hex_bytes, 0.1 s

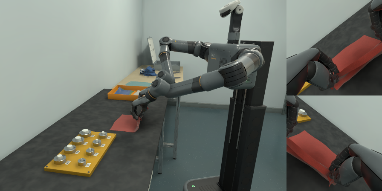R 13 437 1263, -7 100 -6, -99 -6 11, 0, tips 17 41 122, 24 53 124, 6 54 123, -13 49 121. L -16 437 1091, -4 100 9, 97 6 -24, 0, tips 17 -43 122, 24 -56 124, 6 -54 123, -13 -52 121. Base. Camera 523, 0 28 96, 100 -2 0

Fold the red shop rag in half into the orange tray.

80586F7817E57FB7FEFFF80080080080080080080080080080080080080079078181B803803FFF800800800800800800800800800800800800800800800
